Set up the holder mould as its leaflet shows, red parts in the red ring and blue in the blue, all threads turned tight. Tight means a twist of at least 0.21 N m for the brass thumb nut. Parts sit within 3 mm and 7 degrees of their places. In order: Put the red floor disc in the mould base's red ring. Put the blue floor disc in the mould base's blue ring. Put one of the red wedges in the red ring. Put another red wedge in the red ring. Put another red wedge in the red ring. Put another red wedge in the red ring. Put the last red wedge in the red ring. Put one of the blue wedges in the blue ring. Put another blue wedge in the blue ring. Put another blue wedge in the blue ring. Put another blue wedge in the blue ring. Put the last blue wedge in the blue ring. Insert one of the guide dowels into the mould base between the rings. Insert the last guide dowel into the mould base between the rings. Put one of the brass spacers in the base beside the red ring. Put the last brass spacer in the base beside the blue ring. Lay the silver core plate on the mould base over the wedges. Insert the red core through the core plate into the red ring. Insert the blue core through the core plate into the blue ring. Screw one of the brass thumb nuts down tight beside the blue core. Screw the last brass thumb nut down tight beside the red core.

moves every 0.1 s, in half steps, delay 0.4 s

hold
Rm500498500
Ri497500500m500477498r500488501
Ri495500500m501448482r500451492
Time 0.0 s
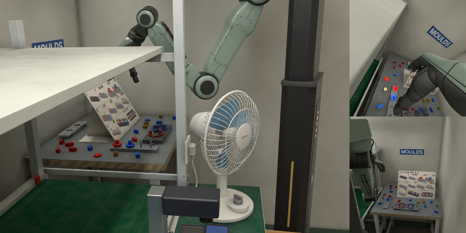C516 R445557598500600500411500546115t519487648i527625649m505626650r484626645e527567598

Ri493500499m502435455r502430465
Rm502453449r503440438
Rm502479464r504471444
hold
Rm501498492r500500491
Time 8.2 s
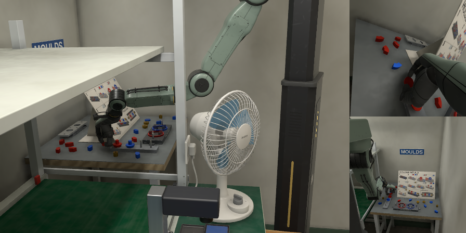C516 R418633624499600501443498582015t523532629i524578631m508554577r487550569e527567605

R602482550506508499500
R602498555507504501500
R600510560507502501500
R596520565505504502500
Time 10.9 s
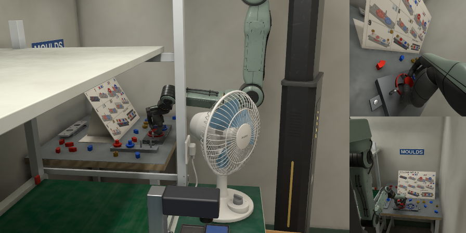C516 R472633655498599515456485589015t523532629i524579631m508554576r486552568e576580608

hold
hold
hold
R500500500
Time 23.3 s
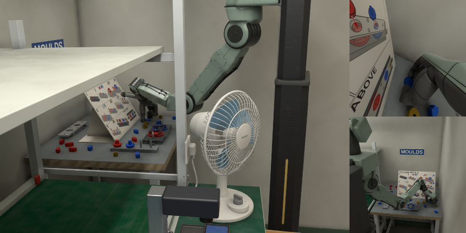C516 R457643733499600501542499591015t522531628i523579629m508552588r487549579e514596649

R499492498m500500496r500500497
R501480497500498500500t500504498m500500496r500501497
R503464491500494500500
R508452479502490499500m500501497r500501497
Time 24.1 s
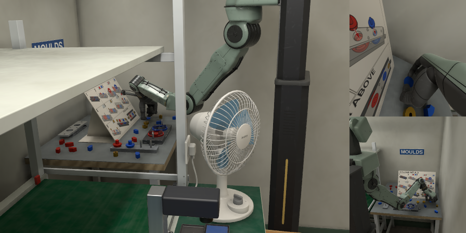C516 R457637731499600501539499592014t523533629i523579631m508552578r487550570e516598648

R528476419505464496500
R529482415505460496500
R530488412505460496500
R530494412506460498500
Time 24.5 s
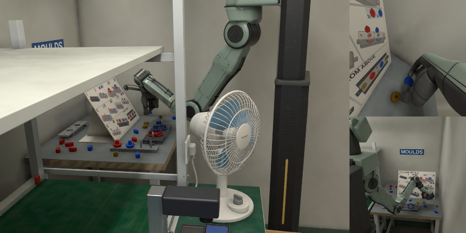C516 R462627718501600504519495598015t523533629i523579631m508554576r486551568e525607637

R530504412506460498500
R531514414506460498500
R526522424504466499500
R522528438502472499500
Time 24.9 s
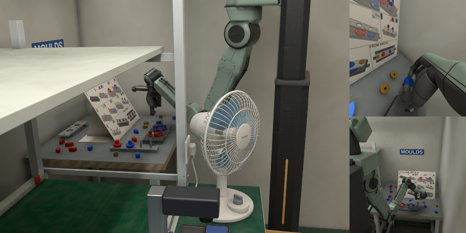C516 R468623700501599510490490599015t523533629i523579631m508554575r486552568e539615624

R515530457502480499500
R509528476500488500500
R503518491
R501508497
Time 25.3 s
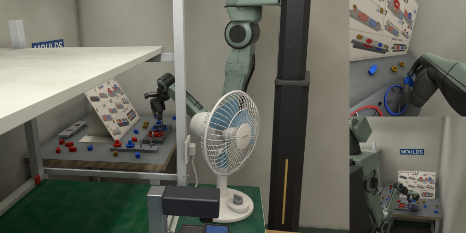C516 R474626682499599515463486592015t523533629i523579631m508554575r486552568e557619613

R500502500
hold
hold
hold
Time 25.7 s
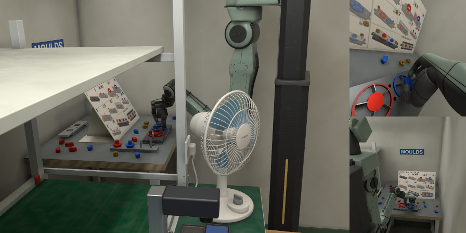C516 R476631678498599515456485589014t523533628i523579631m508554575r486552568e562620610

hold
R503502501495498512500
R504504501492496520500
R506506500494498515500
R503506501t499502500i501493497
R498508501
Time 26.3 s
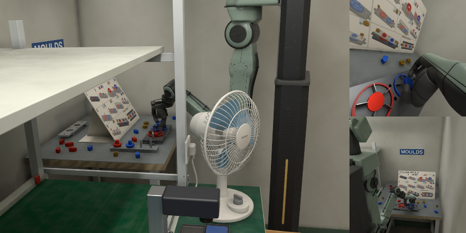C516 R476631678497599515456485589014t523533628i523579631m508554575r486552568e564620609

R497508499
R501506497
hold
R499502498496500501500
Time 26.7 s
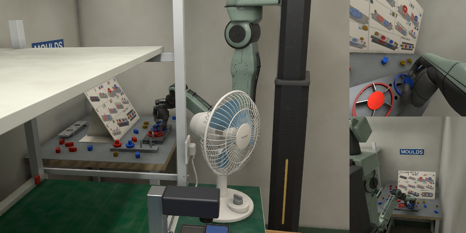C516 R476633678488599511456485589014t523533628i523578631m508554575r486552568e567620608

R500504500491500499500
R501504502482500497500
R501504504475500495500
R501502502482500497500
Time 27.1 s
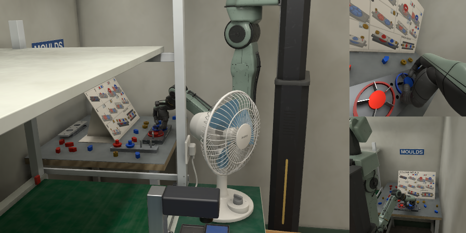C516 R476634677488599511456485589014t522533629i523578631m508554575r486552568e567620607

hold
hold
R500498500500500500500
hold
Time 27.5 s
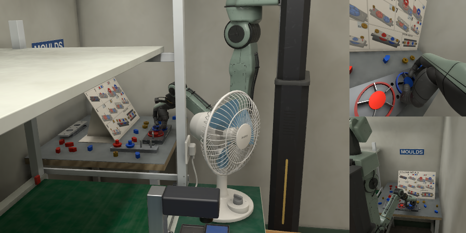C516 R476635677490599497456498590014t522533629i523578631m508554575r486552568e562620611

hold
R502498499499500504500
R502496499499500509500
R502496499498500513500
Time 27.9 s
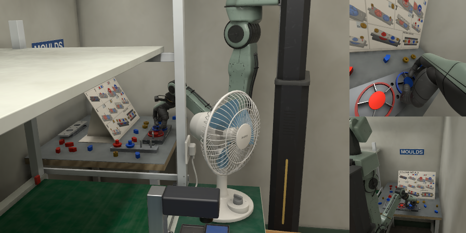C516 R476635677490599496456499590014t522533629i523578631m508554575r486552568e561620611

R502496499497500516500
R503498501497498516500
R503496501499498515500
R502496499498500513500
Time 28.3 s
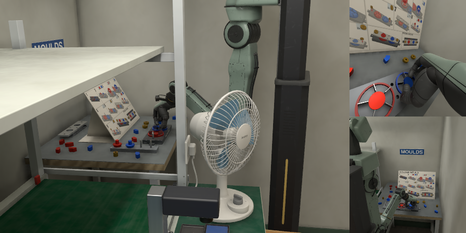C516 R476634677485599495456498590014t522533629i523578631m508554575r486552568e564620610

R502496499498500513500
R503496501499500515500
R500496500497498516500
R500496500497498516500
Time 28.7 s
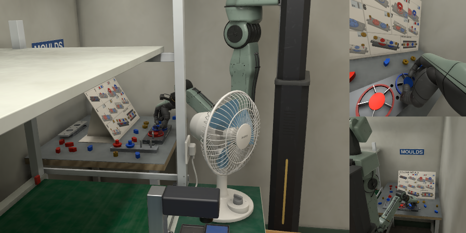C516 R476633677474596493455495589014t522533629i523578631m508554575r486552568e567620607

R500498500498500513500
R502498499498500513500
R502498499498498513500
R503498501497498511500
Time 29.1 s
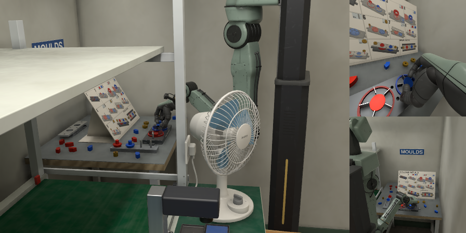C516 R476632677464593490455492589014t522533629i523578631m508554575r486552568e571620603

R501498502497498511500
R501498502498500513500
R500498500499500511500
R502496499499498509500
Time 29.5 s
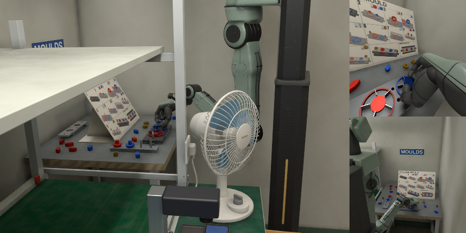C516 R476632677455588489455489589014t522533629i523578631m508554575r486552568e573619600

R500498500499498509500
R500500500
R500500500
hold
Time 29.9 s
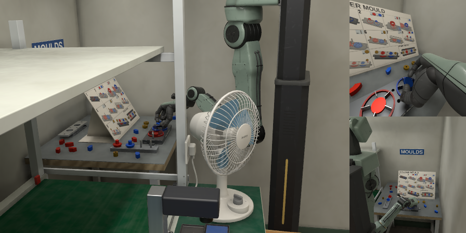C516 R475631677448585487456486589014t522533629i523578631m508554575r486552568e574619598

hold
hold
R500498500501502496500
R500498500503502489500
R497498499503502484500
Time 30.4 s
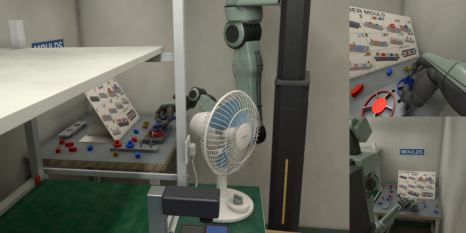C516 R475631677445582486456485588014t522533629i523578631m508554575r486552568e574619597

R497496499505502482500
R497496499505502477500
R498498501506502475500
R497498499508502474500
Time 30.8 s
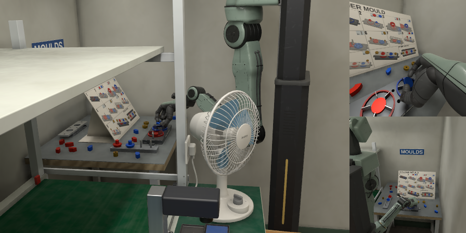C516 R476631677451586488456487589014t522533629i523578631m508554575r486552568e573619599

R497498499508502472500
R497498499507502470500
R497498499508500472500
R496498499506500473500
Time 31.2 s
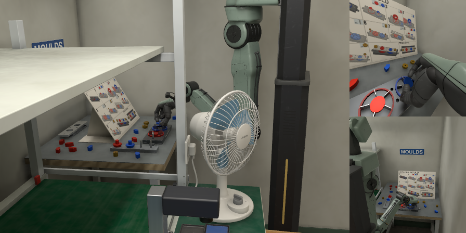C516 R476630677467594494456490589014t522533629i523578631m508554575r486552568e569620605

R498500501506502473500
R498502501505500477500
R497502499504500480500
R497500499503500484500
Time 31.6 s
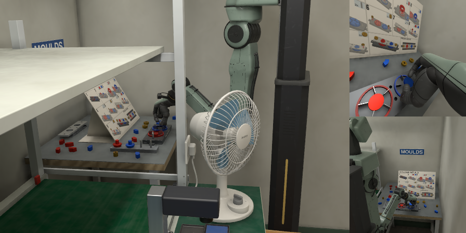C516 R476630677488599499455495589014t522533629i523578631m508554575r486552568e562620611

R499500498505500488500
R500500500502500493500
hold
hold
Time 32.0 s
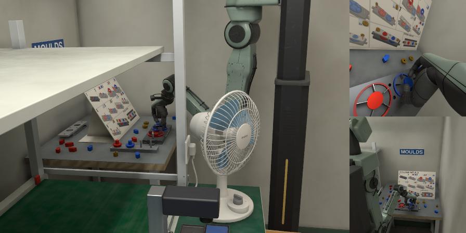C516 R476631677503600503455499589014t522533629i523578631m508554575r486552568e555619614

hold
hold
R497504499
R497510499500498500500
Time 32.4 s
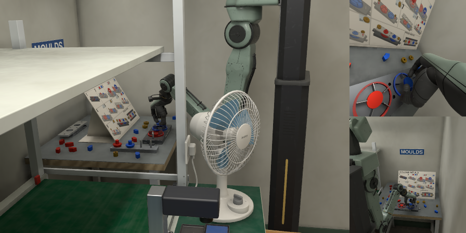C516 R477631678506600504455499589014t522533629i523578631m508554575r486552568e554619615

R500510500
R500508500
hold
R499502503
R499504503
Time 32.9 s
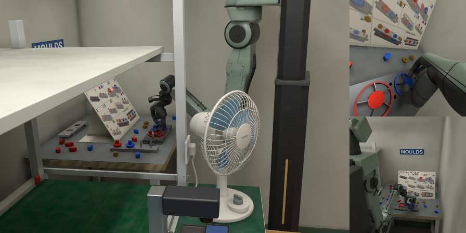C516 R476632677506600504454499589014t522533629i523578631m508554575r486552568e555619614

R500504500499500503500
R500506500497502505500
R501506502496502508500
hold
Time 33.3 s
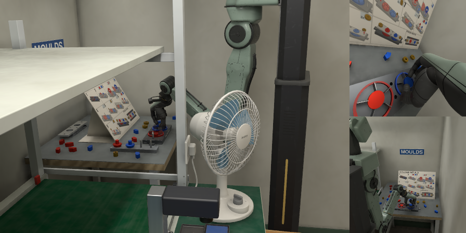C516 R476633678506600504454499589014t522533629i523578631m508554575r486552568e555619614

R500500500
hold
hold
hold
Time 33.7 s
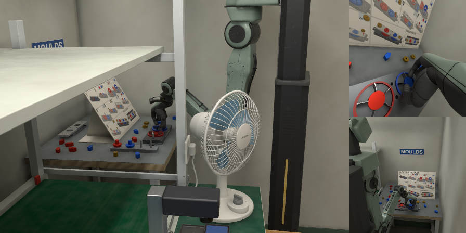C516 R476634678502600502455500589014t522533629i523578631m508554575r486552568e557619614

R500504500
R500508500
R500508500
R500508500t500502499i501495497
R500506500t500501500i500498499
Rt500499500i500501500
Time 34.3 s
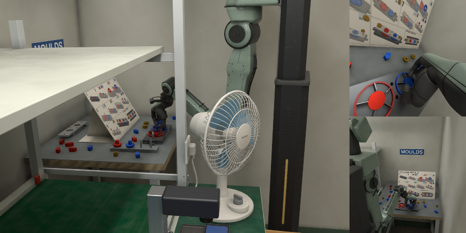C516 R476635678502600502455499589014t522533629i523578631m508554575r486552568e557619613

hold
Rt500499500i500501500
R500500500t500499500i500502500
Rt500496500i500504500
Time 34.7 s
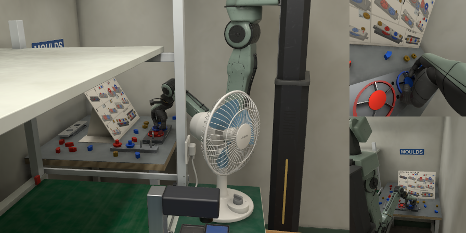C516 R476636678502600502455500589015t522532629i523578630m508554575r486552568e558619613

Rt500495500i499506500m500499504r500499503
Rt500495500m500498508r500499506
Rm500499510r500499506
Rt500497500m500499508r500499506
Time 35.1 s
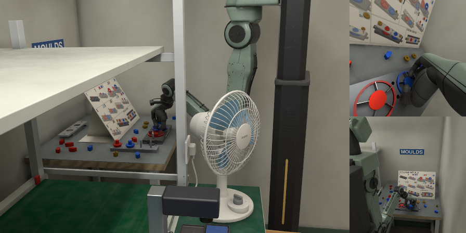C516 R476636678502600502455499589017t522531629i523580631m508554575r486552568e558619613

Rt500498500m500500506r500499505
Ri500502500r501498505
hold
R500500500m500500501
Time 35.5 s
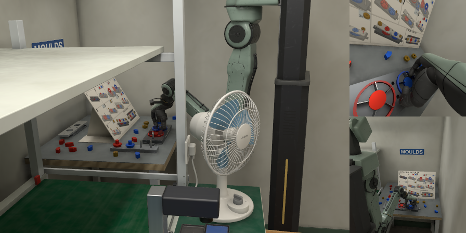C516 R476636678502600502455500589022t522527629i523584630m508552584r486550574e558619613

R500490500i500503501r500500501
R498478501t500500501i500502501
R495468497t500501500i500499500
R487462494t500503499i500495498m500500498r500500498
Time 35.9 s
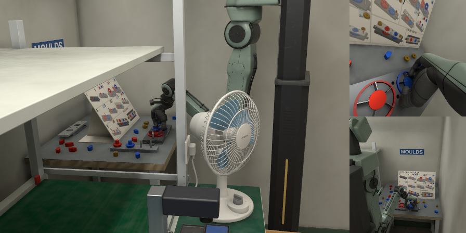C516 R476636678502600502455500589023t522526628i523584630m508552589r487548579e558619613

R467454488t500501499i500499499m500500501r499500500
R445450480t500501500i500501500r500500501
R427448471r500500501
R420452467
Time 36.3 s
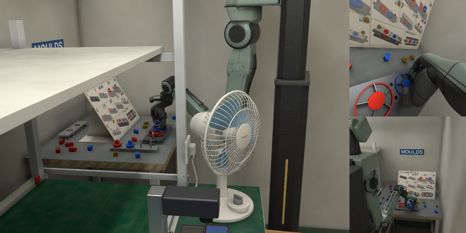C516 R475631677502600502455499589023t522526629i523585631m508552589r487548580e554619615

R426464472
R439480476
R461496483
R479506492
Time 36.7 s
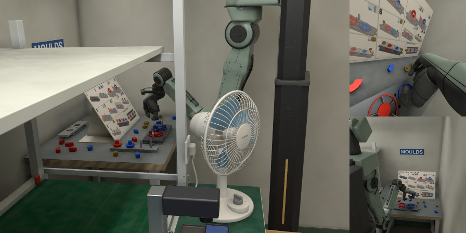C516 R462620672502600502455499589022t522528629i523585630m508552590r487548580e538615620

R493506498
hold
R500500500
hold
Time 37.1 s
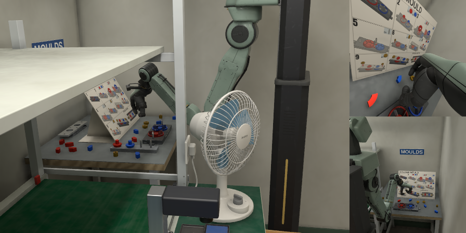C516 R451617667503600502455500589022t522528629i523585630m508552590r487548580e530613620

Ri500500501
Rt501497505i499504507
Rt500487515i497516516
Rt501474519i497530517
Rt500469514i499533510
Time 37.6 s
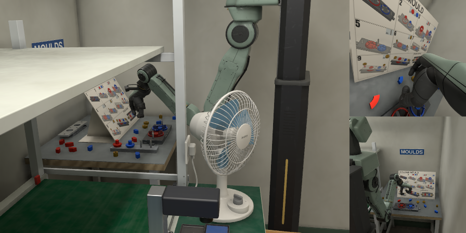C516 R450617667502600502455499589022t522528629i523585630m508552590r487548580e531613620

Rt498474505i500521502
Rt497485500
Ri500502500
Rt498497499
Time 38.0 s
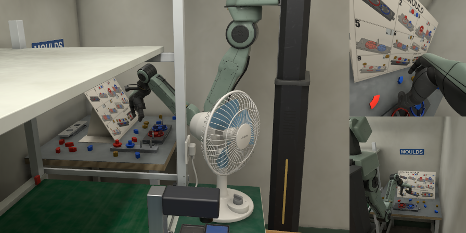C516 R450617667502600502455499589062t523503648i519616649m508552590r487548580e531613620

hold
R499500498t499502500i500499500
R499500490t500506501i500497501
R499498477501500502500t500509501i500494501
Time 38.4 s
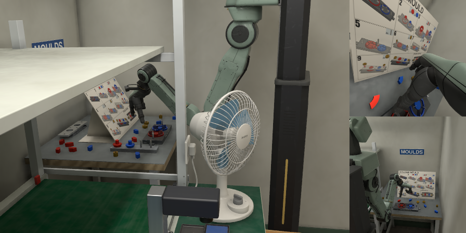C516 R450617667502600502455499589081t520488648i520625648m508552590r487548580e531613620

R496498461501500504500t500510500i500493500
R491498446501502504500t500510500i500491500
R483500430500502506500t500510500i500491500
R479500416501502508500t500511500i500490500
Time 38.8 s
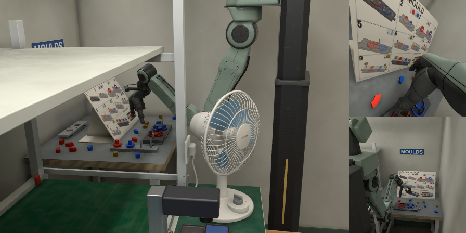C516 R450617665502600502455499589073t520493649i520619650m508552590r487548580e531613619

R473500410501502508500t500511500i500489500
R465500411500502506500t500512500i500490500
R453502414500504506500t500511500i500490500
R444504419499506504500t500510500i500490500
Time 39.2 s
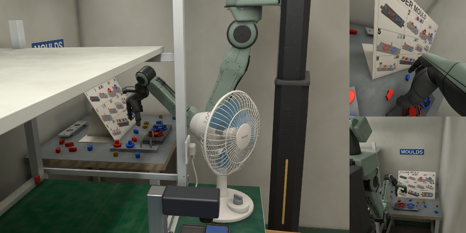C516 R447617650497600503457496590054t520506649i520607650m508552590r487548580e532614613

R434504427499506503500t500509500i500489500
R426506436497506503500t500509500i500489500
R420508448497508503500t500509500i500494500
R414508461497508503500t500502500i500494500
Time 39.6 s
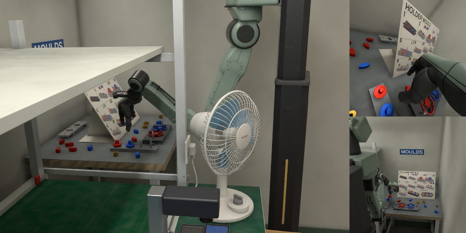C516 R436617631492600504460493591034t520520649i520594650m508552590r487548580e527612606

R408510475497506503500t500503500
R404512489496506506500t500500499i500496499m500500499
R405514506496508506500t501506499i501493498m500500498r500500498
R408516522496506508500t500502500i500499500m500501500r500499500
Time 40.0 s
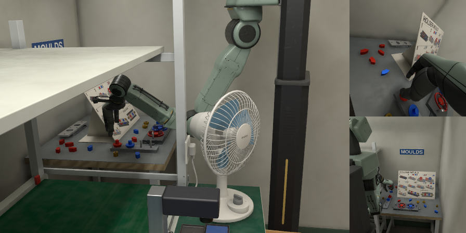C516 R419619619491600503466494594020t519529649i520584650m508552590r487548580e513605601

R411518537497504509500t500501500i500498500r500499500
R417518548497504509500t500503499i500496499m500500498r500500499
R423520555495504510500t500499500i500501500m500500501r500501500
R432520556497504509500m500500501
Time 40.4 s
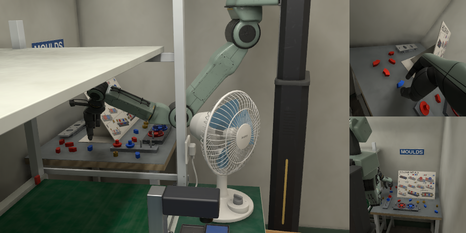C516 R398622619489599501471495596014t520532648i521578649m508552589r487548579e498594600

R445520552499502509500t499498501
R459520543499500509500r500500501
R476518531498500507500
R488514521
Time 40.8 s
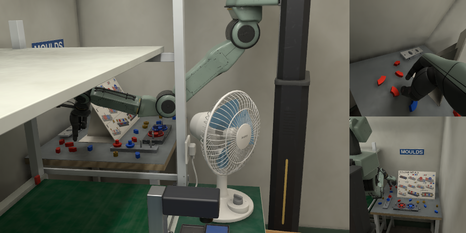C516 R380627629483599499474496597014t520532648i521579650m508553589r487549579e487583605

R493508511
hold
R501500502
hold
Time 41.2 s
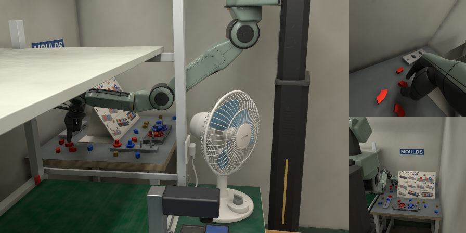C516 R374631636480598498475496597016t519531649i521580650m508553590r487549580e484579608

hold
hold
R501510502
R503518501501502502500t500502500i500499500
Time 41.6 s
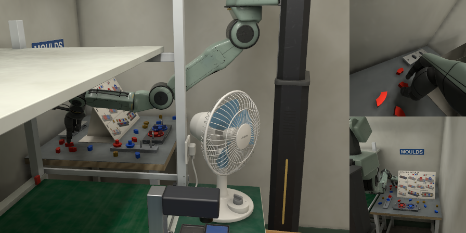C516 R374631636479598498475496597016t519531649i521580650m508553590r487549580e483579609

R503522501t500505500i500496500
R500520500t500505500
R500512500t500505500i500496500
R500504500t500504500i500496500
Rt500504500i500496500
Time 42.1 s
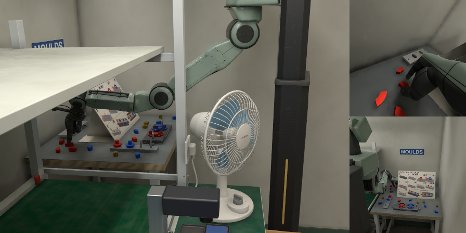C516 R374634637479598499475496597015t519532649i521580650m508553590r487549580e484579609

Rt500504500i501496500
Rt500504500i501496500
Rt500501499i500498499
Rt500505498i500495498m500500498r500500498
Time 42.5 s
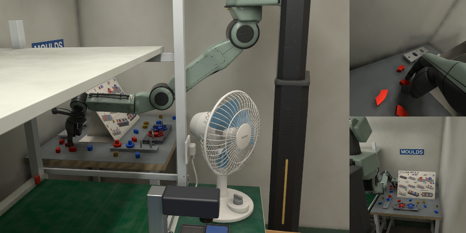C516 R374636637478598499475496597006t519538649i521574650m508553590r487549580e484579609

Rt501509497i501492497m500499496r500500496
R502498499t501510497i501491497
R503488497m500500496r500500496
R508478493m500500496r500500497
